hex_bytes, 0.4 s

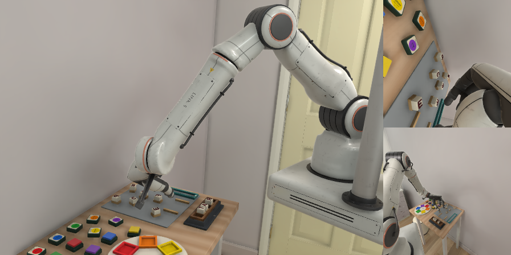R -72 447 950, 45 68 58, -80 1 60, 26, tips 21 33 177, 22 101 179, 9 62 105, -14 57 94, -31 56 84. Base. Camera 1326, 1 24 97, 100 -6 0

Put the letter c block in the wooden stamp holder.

90BB9B7469157F690ACE9800800800800800800800800800800800800800800800800800800
